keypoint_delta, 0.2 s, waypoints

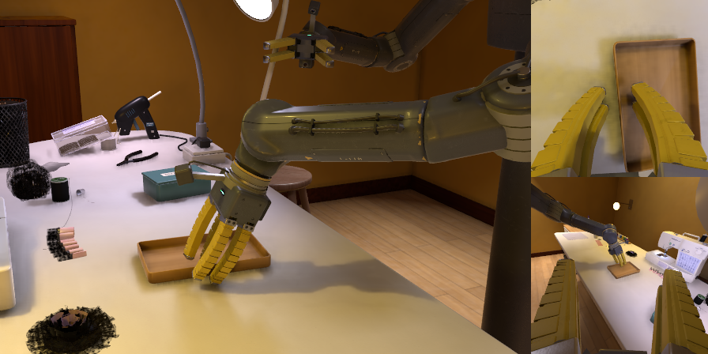R 72 126 1352, -24 7 -97, -97 -4 23, 110. L -97 407 864, -45 89 -1, -33 -15 93, 36. Camera 425, 0 29 96, 100 -1 0

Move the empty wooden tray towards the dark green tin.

R500500500 L500502500512505466488494534
